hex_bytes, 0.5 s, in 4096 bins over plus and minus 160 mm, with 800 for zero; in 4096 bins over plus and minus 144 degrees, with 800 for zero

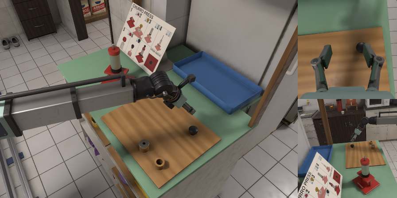R 157 686 647, 51 80 31, 55 -3 -83, 68. Base. Camera 833, 0 71 71, 100 0 0

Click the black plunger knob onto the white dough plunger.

7159E9A077EB8368364BC800800800
